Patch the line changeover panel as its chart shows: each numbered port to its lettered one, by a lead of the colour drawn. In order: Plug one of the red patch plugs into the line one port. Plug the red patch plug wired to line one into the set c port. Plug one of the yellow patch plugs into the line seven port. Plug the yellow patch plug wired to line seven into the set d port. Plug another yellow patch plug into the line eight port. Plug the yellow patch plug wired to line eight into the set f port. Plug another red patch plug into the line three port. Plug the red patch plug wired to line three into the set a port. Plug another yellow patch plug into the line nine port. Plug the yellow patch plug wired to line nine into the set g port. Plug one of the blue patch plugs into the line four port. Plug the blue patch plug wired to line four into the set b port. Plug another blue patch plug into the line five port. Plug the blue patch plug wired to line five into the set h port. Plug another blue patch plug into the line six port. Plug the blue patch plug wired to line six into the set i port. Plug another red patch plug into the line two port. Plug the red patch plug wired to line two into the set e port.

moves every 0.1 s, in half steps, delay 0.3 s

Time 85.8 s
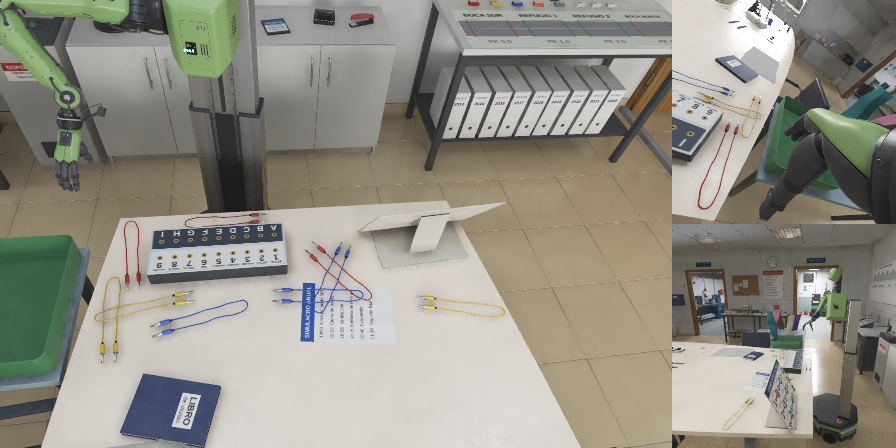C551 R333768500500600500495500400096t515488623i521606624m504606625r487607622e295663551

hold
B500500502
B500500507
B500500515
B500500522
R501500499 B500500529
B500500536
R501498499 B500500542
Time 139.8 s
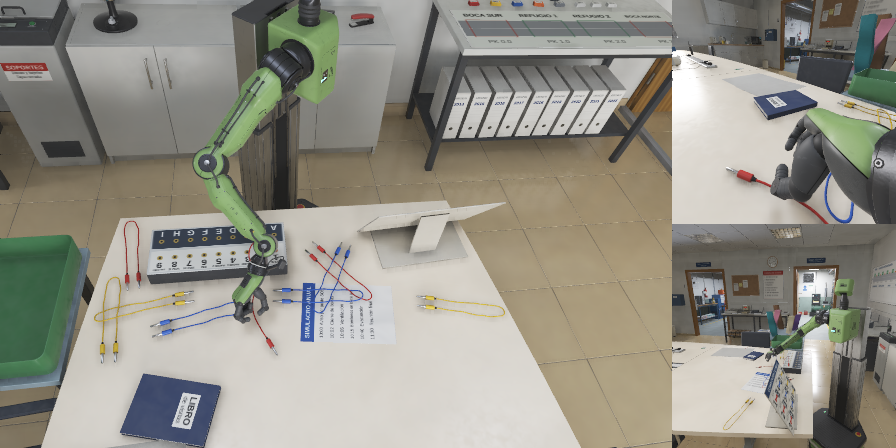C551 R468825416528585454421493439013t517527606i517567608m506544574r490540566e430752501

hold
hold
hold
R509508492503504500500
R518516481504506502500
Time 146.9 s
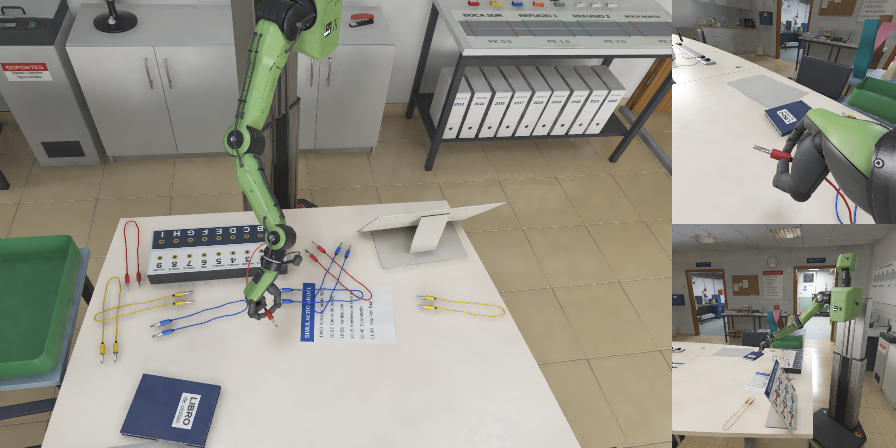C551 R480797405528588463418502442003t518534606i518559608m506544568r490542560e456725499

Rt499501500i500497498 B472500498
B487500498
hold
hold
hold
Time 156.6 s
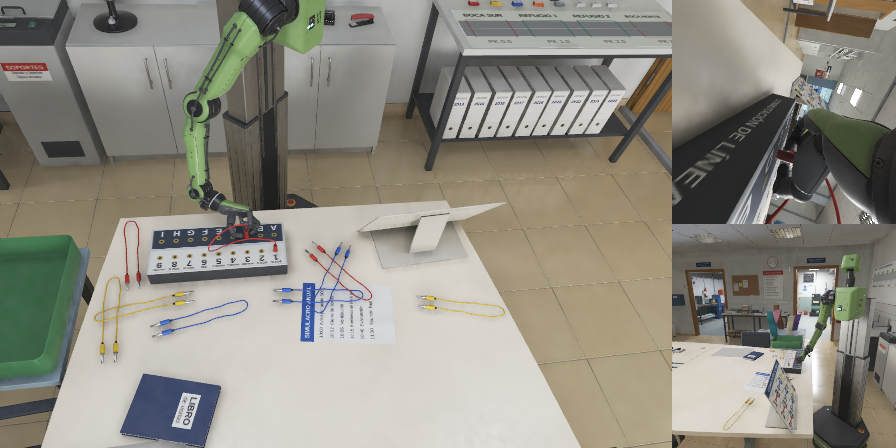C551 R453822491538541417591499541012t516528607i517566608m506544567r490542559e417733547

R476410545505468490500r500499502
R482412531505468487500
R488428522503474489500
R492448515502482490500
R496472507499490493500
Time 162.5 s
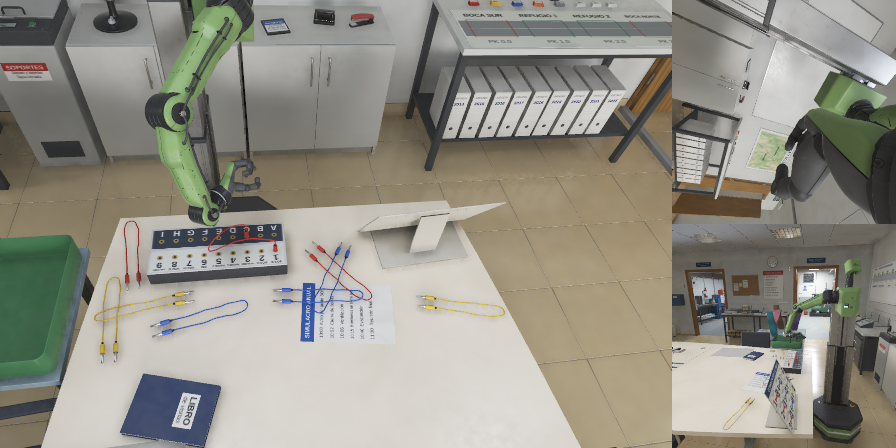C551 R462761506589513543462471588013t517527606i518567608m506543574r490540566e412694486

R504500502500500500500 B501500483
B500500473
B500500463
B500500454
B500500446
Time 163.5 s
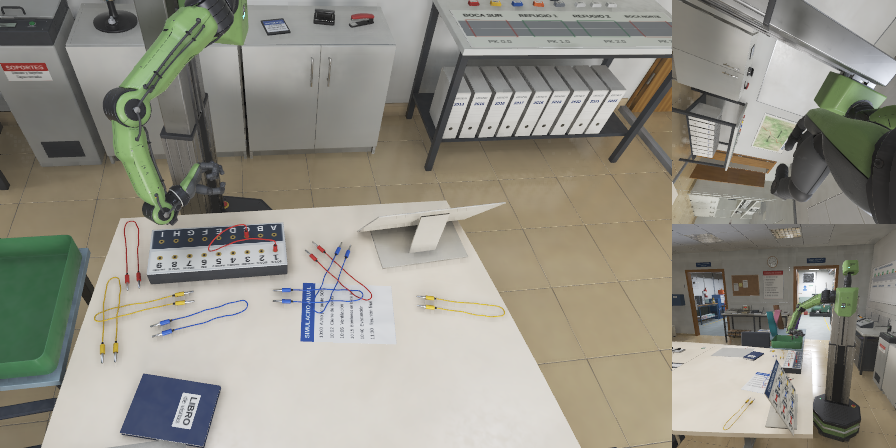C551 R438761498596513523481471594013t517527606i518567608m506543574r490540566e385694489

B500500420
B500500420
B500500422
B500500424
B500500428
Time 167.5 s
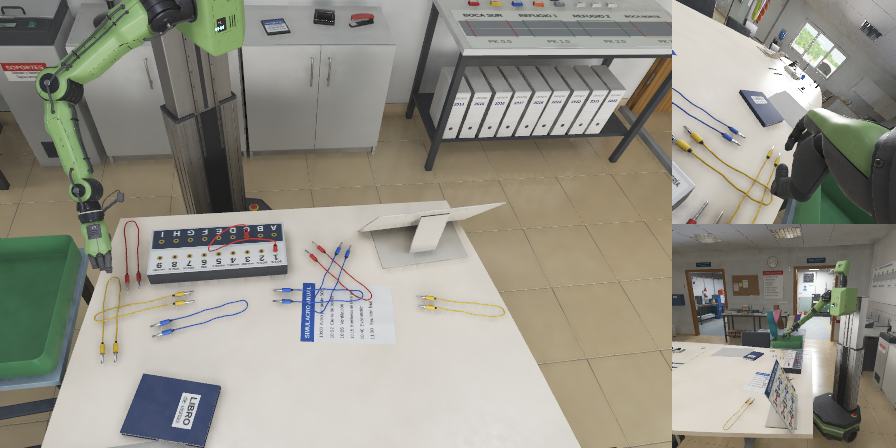C551 R365794435502598478531479407013t517527606i518567608m506543574r490540566e332707520

R495448447489566474500
R493444454485566473500
R491442459484566471500
R490438463481564471500
R490436471480562472500
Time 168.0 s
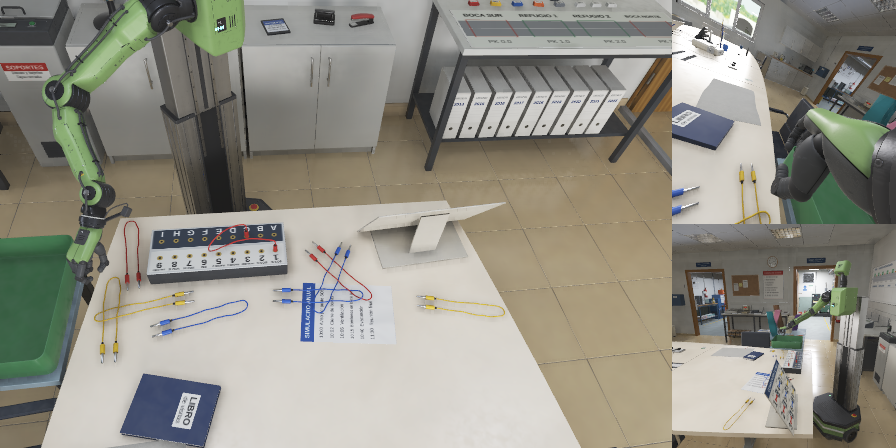C551 R364782419509595470463475410013t517527606i518567608m506543574r490540566e337709514

R488440478480558475500
R489448486482550478500
R492458491485538484500
R493470496489526488500
R496484498495514494500
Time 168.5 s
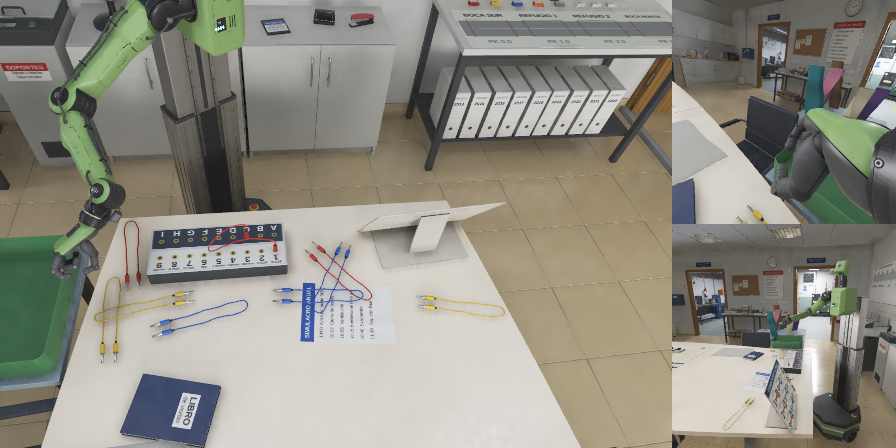C551 R361766409510585448414480453013t517527606i518567608m506543574r490540566e343710508

hold
R499498501
hold
hold
hold
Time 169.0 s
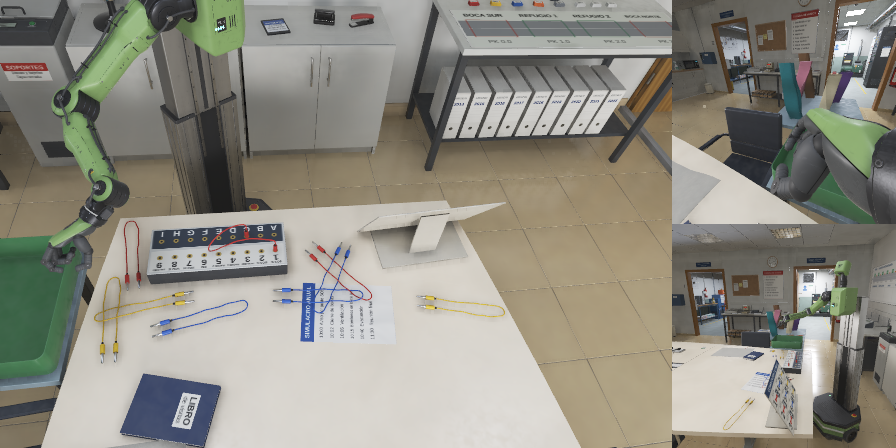C551 R360759407505579439405486474013t517527606i518567608m506543574r490540566e345711506

hold
R499498501500500500500
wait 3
R501502501
R501508501e500508500
R500516500e500516500
R500524500e499526499
R501532499e500534500
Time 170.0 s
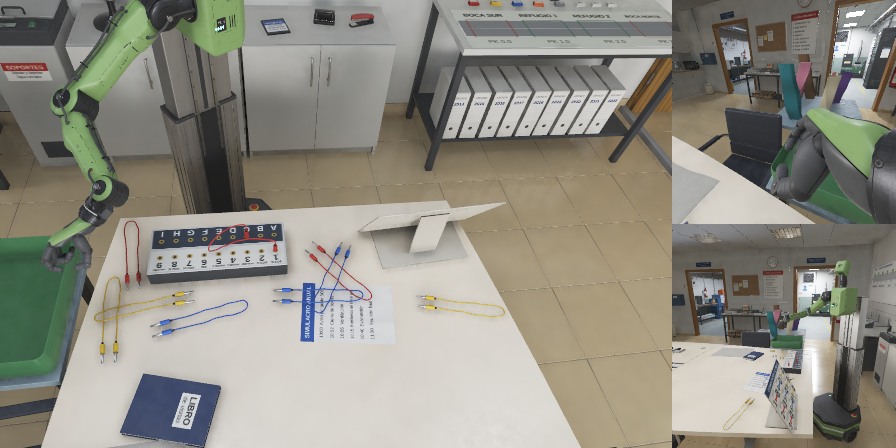C551 R360759408505579439405486474013t517527606i518567608m506543574r490540566e345710506

R501542499e500540500
R501550499e501546501
R501552501e501546501
R501548501499500501500e500544500
R503546500e500544500
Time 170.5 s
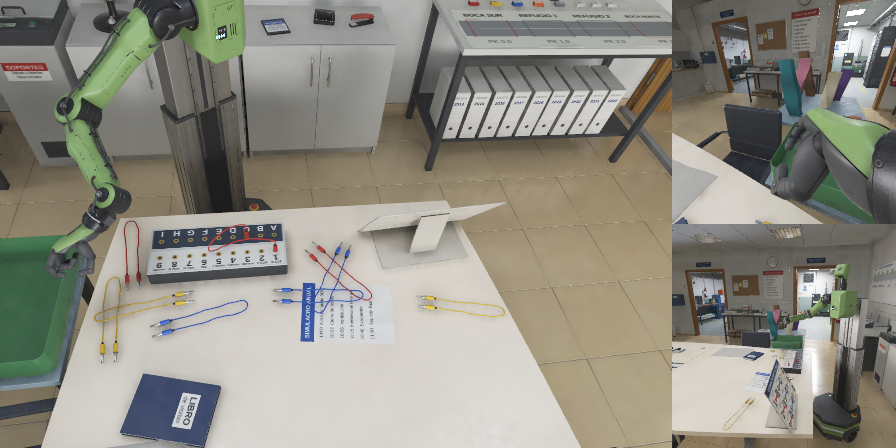C551 R360767408505579439405486474013t517527606i518567608m506543574r490540566e345718506

R501542499e500544500
R501546499e500544500
R500546500e500544500
R501546501e500544500
R503544500e500544500
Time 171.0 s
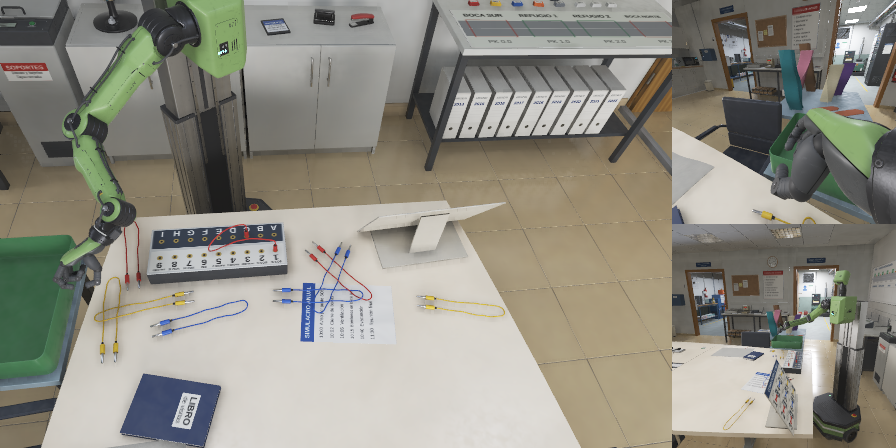C551 R360780408506580440405486473013t517527606i518567608m506543574r490540566e345731506

R501544499e500544500
R501544499e500544500
R500544500e500544500
R501544501e500544500
R501544501e500544500
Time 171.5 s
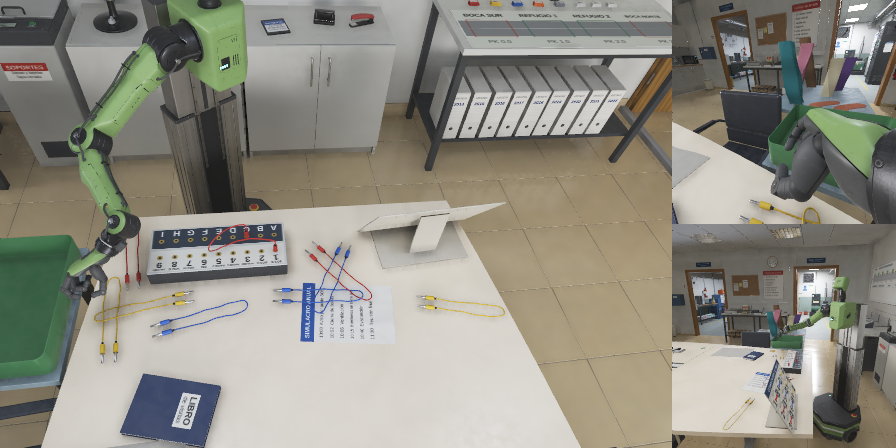C551 R360793408506580440405486473013t517527606i518567608m506543574r490540566e345743506

R501546499e501546501
R501546499e501544499
R501546499e500544500
R501544501e500544500
R501544501e500544500
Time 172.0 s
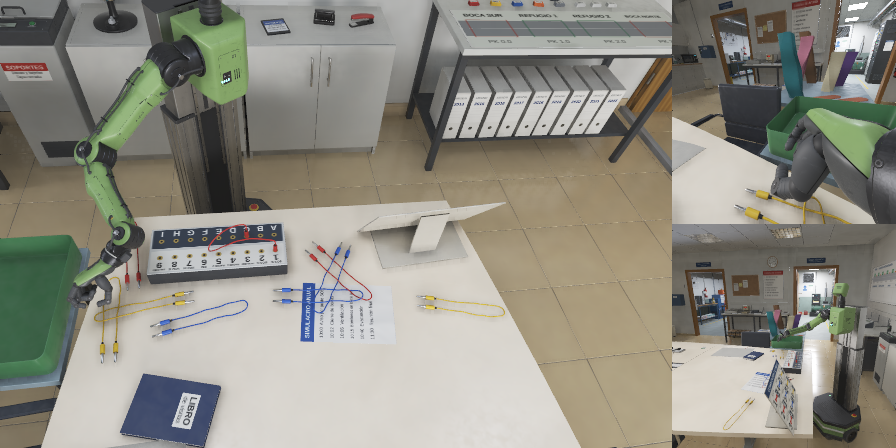C551 R360805408505579440405486473013t517527606i518567608m506543574r490540566e345756506

R500546500e500544500
R501546499e500544500
R501542499e500544500
R503536500e499540499
R501528501e499532499
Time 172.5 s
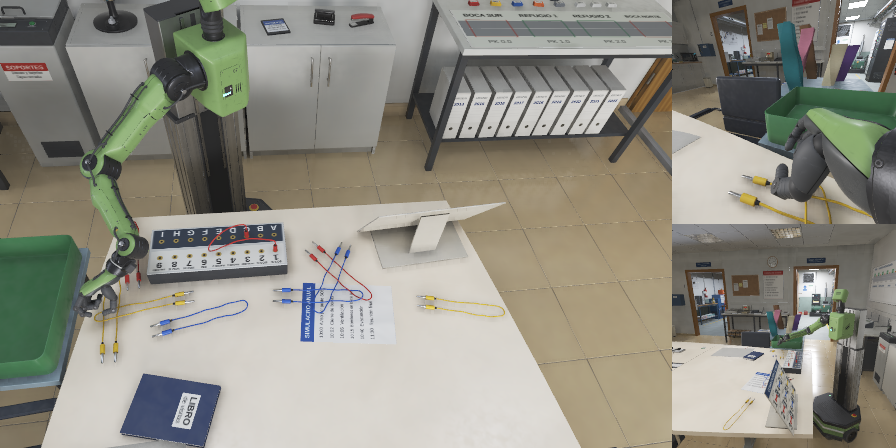C551 R360818408505579440405486473013t517527606i518567608m506543574r490540566e345768506

R500520500e499520499
hold
R499502501
hold
hold
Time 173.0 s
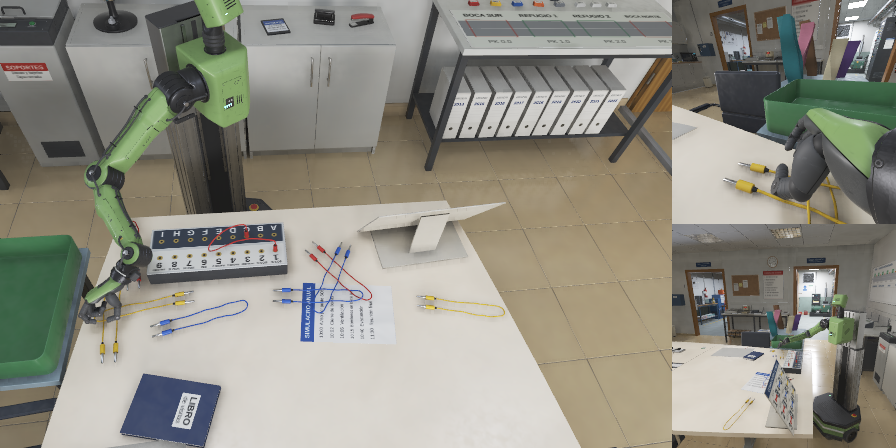C551 R360827407505579439405485473013t517527606i518567608m506543574r490540566e345778506

hold
R497514491503500497500
R496526481504502496500
R497534476504502493500
R495538474506500492500
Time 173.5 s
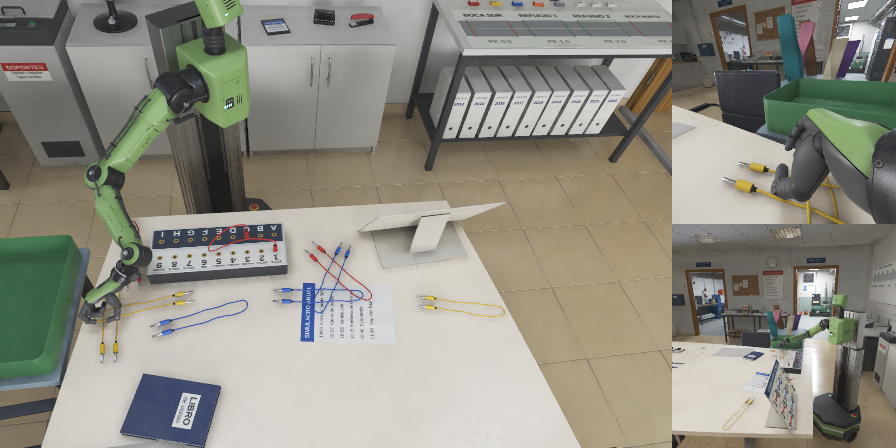C551 R360827407505579439405486473013t517527606i518567608m506543574r490540566e345778506

R498534477506500495500
R502528482506500495500
R503522483503498494500
R502516484502498496500
R503508483503500497500
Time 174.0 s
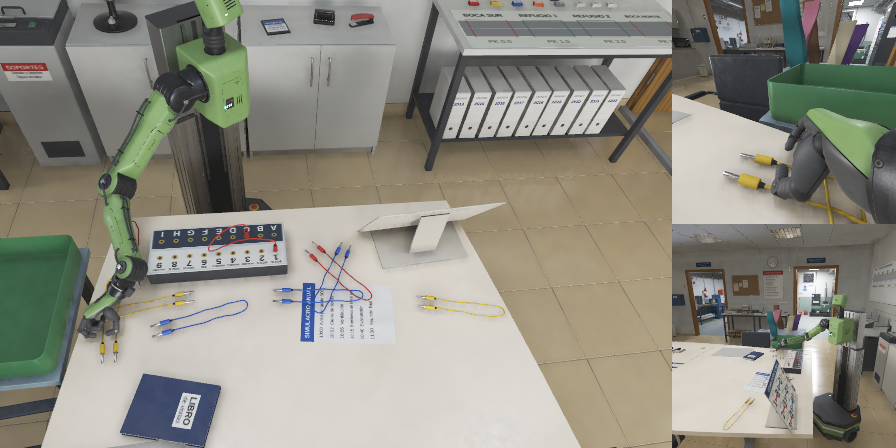C551 R359837401510582444404493474013t517527606i518567608m506543574r490540566e353783504

R506502480503500497500
R506500480
R505500482501498499500
R505506487501498499500
R504512493501498499500
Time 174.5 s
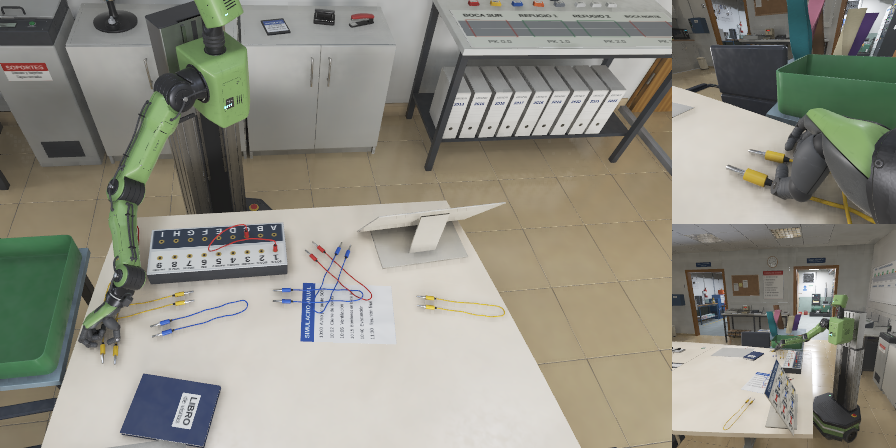C551 R360840396513583446404497473013t517527606i518567608m506543574r490540566e361785500

R501508499501500499500
hold
Rr500500501
Rt500499501
Rt500503501i500496500
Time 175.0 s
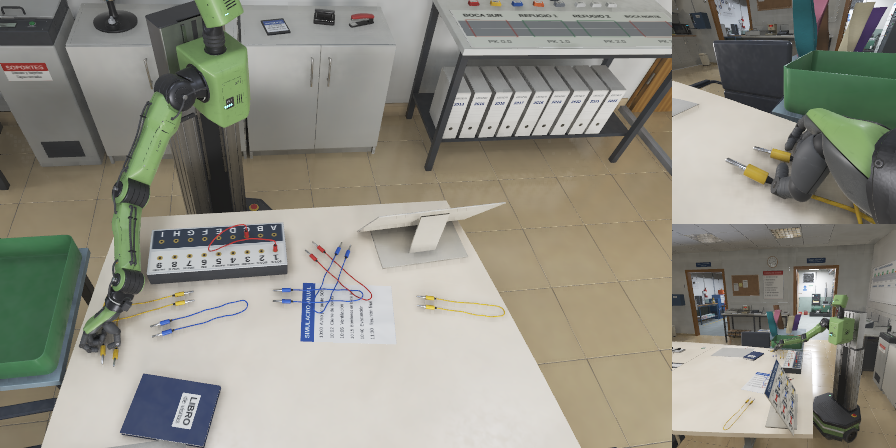C551 R361841393515584448404499471012t517528606i518567608m506543574r490540566e366784497

Rt500504500i500495500
Ri500495500
R496504501t500503500i501495500
Ri501495500
Rt499502500i500495500
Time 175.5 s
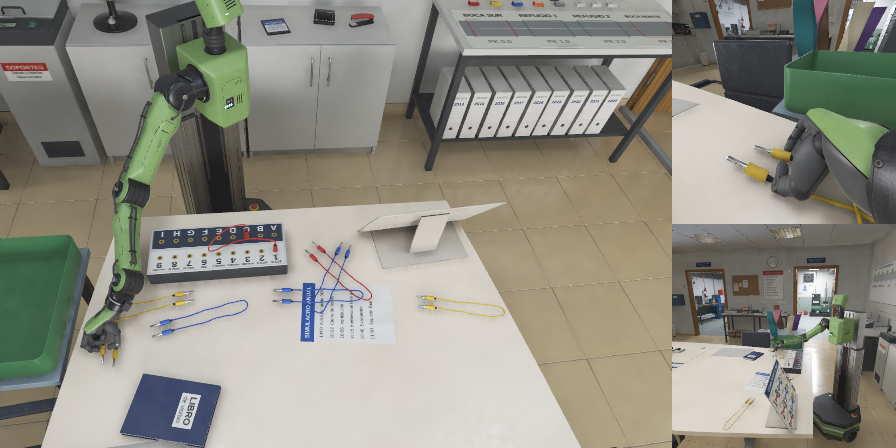C551 R362841393515584448404500471008t518530606i518563608m506543574r490540566e366784497

Rt499503500i500498500
Rt499501499r500500499
Rt500504498i501496498m500500498r500500497
R496504501t500504498i501495498m500500497
Rm500500497r500500497
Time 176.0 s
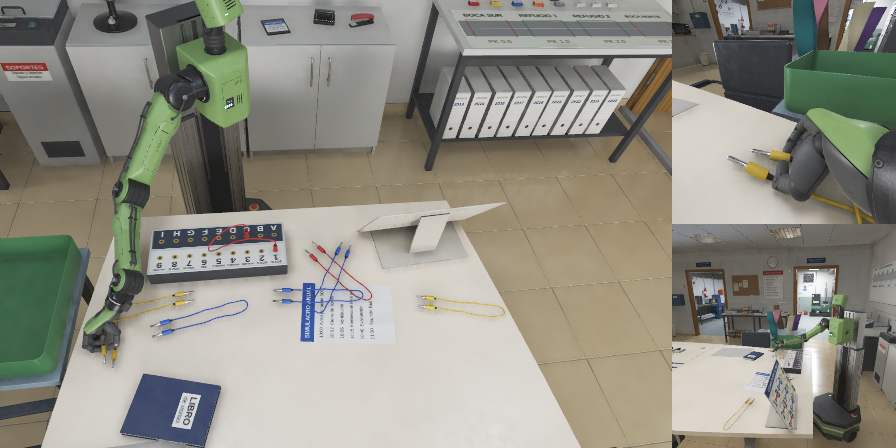C551 R362841393515584448404500471003t518532606i518558608m507543574r490540566e366784497

Rm500500497r500500497
Rt500504498i501495498m500500497
Rm500500497r500500497
R499502501
Rm500500497r500501497
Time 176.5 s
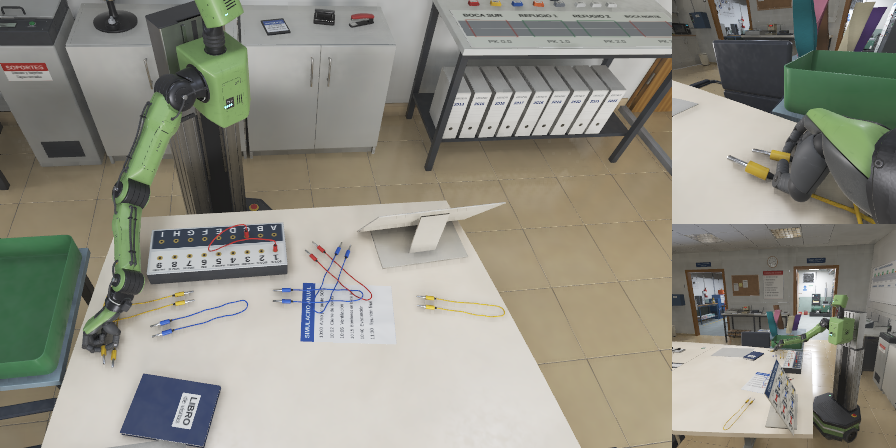C551 R361841393515584448404499471002t518533606i519558608m507543570r490540562e366784497

hold
Rm500500497r500501497
R499498501t500507497i501492496m500501498r500501499
R499484501499502501500t500514493i502486492m500501499
R497468500497502506500t501517491i503483490r500501500
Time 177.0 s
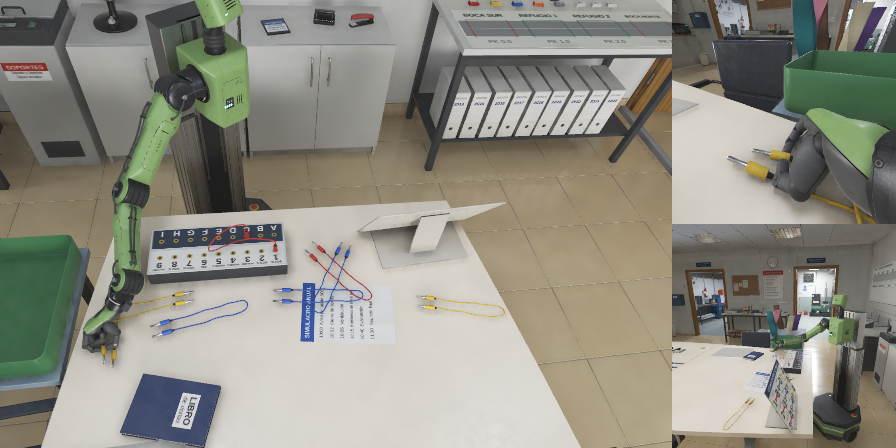C551 R361841393515584448404499471002t519534606i519558608m507543566r490541558e366784497

R498454504500498511500t501513493i502487493m500501499r500501499
R500448508506496519500t501510495i501490495m500501498
R498452513515490525500
R498458518520484530500
R498458524526482533500
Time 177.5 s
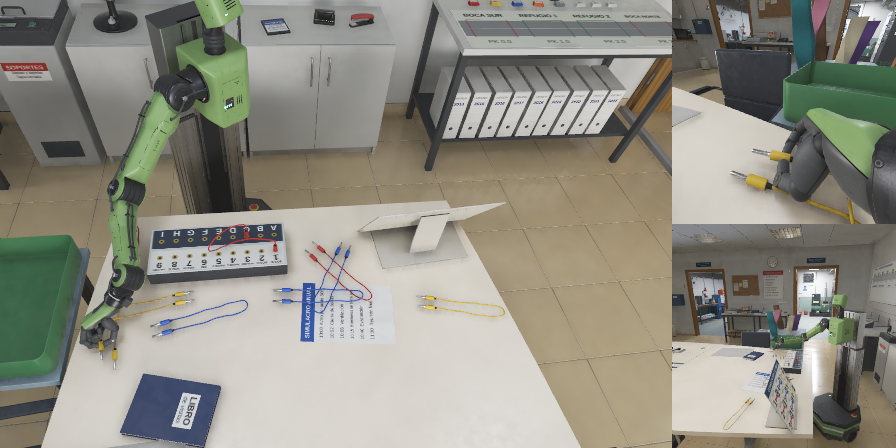C551 R361834394510585448405494471002t518534606i519556608m507545564r490543557e362783498

R499456528527482535500
R500452530529480536500
R499450531531480536500t501512494i502489494
R499448534531480536500t501514492i502487492
R502444534530480535500t502516491i503485491
